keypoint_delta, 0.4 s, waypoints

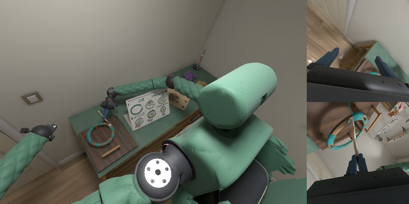R -232 949 591, -16 36 -92, 84 -44 -32, 8. L -506 871 374, -35 87 34, 36 -21 91, 110. Base. Camera 1130, 12 76 64, 99 -16 0

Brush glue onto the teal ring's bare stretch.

R486500507503499500490506504 L500500500 B500500500
